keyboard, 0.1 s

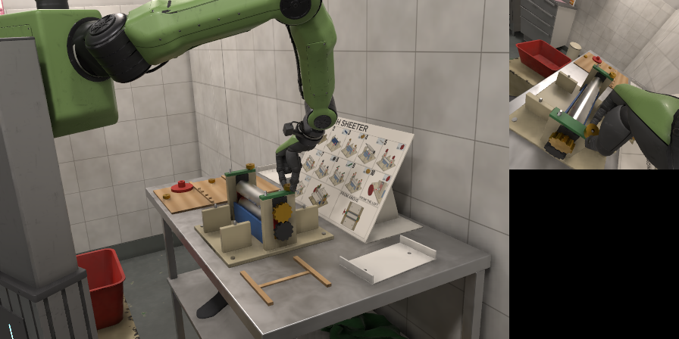R 59 364 1084, -7 100 -3, -46 0 89, 10, tips 13 28 124, 16 61 124, 7 45 63, -10 44 55. Base. Camera 533, -2 28 96, 100 6 0

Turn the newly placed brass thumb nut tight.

> thumb 1 -1 0 index -1 1 0
